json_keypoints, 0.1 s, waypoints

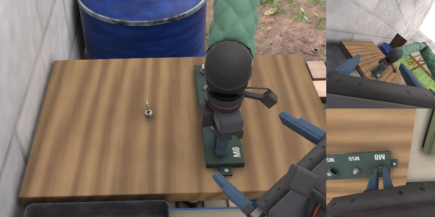R 677 -201 887, 0 0 -100, 5 100 0, 12. L 726 32 1135, 26 -94 -23, -86 -33 40, 110. Camera 931 389 1575, -16 -72 -68, -97 24 -1
{"right": {"points": [676.7, -201.5, 1007.0, 676.2, -217.4, 887.0, 677.7, -185.3, 887.0]}, "left": {"points": [694.3, 144.7, 1162.0, 670.1, 10.4, 1160.7, 781.3, 53.8, 1109.3]}}

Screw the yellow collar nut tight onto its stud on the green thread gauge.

{"right": {"points": [676.6, -201.8, 1007.4, 674.6, -211.3, 887.3, 678.9, -191.6, 887.4]}, "left": {"points": [694.3, 144.4, 1161.6, 670.1, 10.1, 1160.3, 781.4, 53.4, 1109.0]}}
